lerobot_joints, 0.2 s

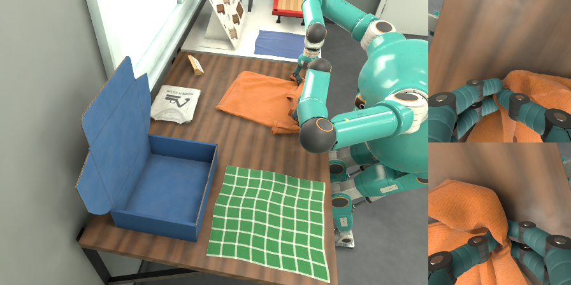R joints 123 69 -76 138 101 -85 -61, 354 -123 27, 0 0 -100, -92 39 0, 0, tips 0 -7 142, 12 8 145, -12 9 145. L joints 114 68 -65 139 -80 91 121, 351 125 29, 0 -1 -100, 92 40 0, 0, tips 0 5 142, 12 -5 144, -12 -7 144. Torso joints 315. Base. Camera 514 1051 825, 13 -68 -72, -98 -20 1
{"right_j1.pos": 122.9, "right_j2.pos": 69.1, "right_j3.pos": -76.1, "right_j4.pos": 137.7, "right_j5.pos": 101.2, "right_j6.pos": -84.8, "right_j7.pos": -60.9, "right_grip.pos": 0, "right_thumb_x.pos": 0.0, "right_thumb_y.pos": -7.1, "right_thumb_z.pos": 142.4, "right_index_x.pos": 11.5, "right_index_y.pos": 8.3, "right_index_z.pos": 144.8, "right_middle_x.pos": -11.5, "right_middle_y.pos": 8.7, "right_middle_z.pos": 144.5, "left_j1.pos": 114.1, "left_j2.pos": 67.7, "left_j3.pos": -65.3, "left_j4.pos": 138.5, "left_j5.pos": -80.1, "left_j6.pos": 91.1, "left_j7.pos": 121.2, "left_grip.pos": 0, "left_thumb_x.pos": 0.0, "left_thumb_y.pos": 5.4, "left_thumb_z.pos": 142.2, "left_index_x.pos": 11.5, "left_index_y.pos": -5.2, "left_index_z.pos": 143.9, "left_middle_x.pos": -11.5, "left_middle_y.pos": -6.5, "left_middle_z.pos": 144.3, "t1.pos": 315.4, "forward.pos": 0.0, "left.pos": 0.0, "turn_left.pos": 0.0}

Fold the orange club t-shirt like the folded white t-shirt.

{"right_j1.pos": 122.7, "right_j2.pos": 69.2, "right_j3.pos": -76.0, "right_j4.pos": 137.7, "right_j5.pos": 101.3, "right_j6.pos": -84.6, "right_j7.pos": -61.0, "right_grip.pos": 0, "right_thumb_x.pos": 0.0, "right_thumb_y.pos": 17.7, "right_thumb_z.pos": 126.5, "right_index_x.pos": 11.5, "right_index_y.pos": -12.4, "right_index_z.pos": 133.8, "right_middle_x.pos": -11.5, "right_middle_y.pos": -12.4, "right_middle_z.pos": 133.5, "left_j1.pos": 114.0, "left_j2.pos": 67.7, "left_j3.pos": -65.4, "left_j4.pos": 138.5, "left_j5.pos": -80.1, "left_j6.pos": 91.1, "left_j7.pos": 121.2, "left_grip.pos": 0, "left_thumb_x.pos": 0.0, "left_thumb_y.pos": -18.9, "left_thumb_z.pos": 126.4, "left_index_x.pos": 11.5, "left_index_y.pos": 13.2, "left_index_z.pos": 133.6, "left_middle_x.pos": -11.5, "left_middle_y.pos": 13.1, "left_middle_z.pos": 133.6, "t1.pos": 315.3, "forward.pos": 0.1, "left.pos": 0.1, "turn_left.pos": 0.0}
